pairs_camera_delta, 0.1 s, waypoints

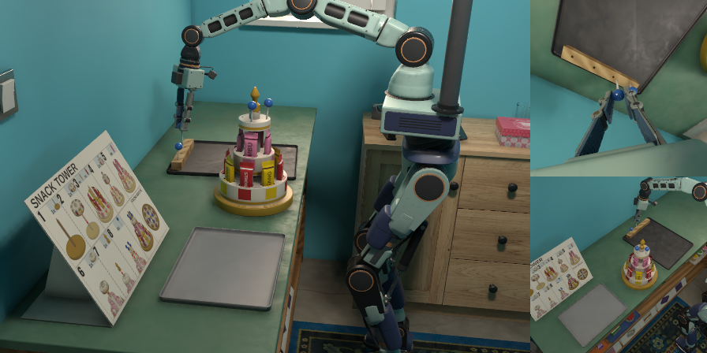R -270 -172 2006, -17 95 27, 64 32 -70, 23. Base. Camera 1518, 2 -92 -39

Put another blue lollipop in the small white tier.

position x=+37 y=-46 z=-67 rotation rx=-0.1 ry=-6.2 rz=-1.9 grip=-4 | base forward=+0 left=+0 turn_left=+0.0
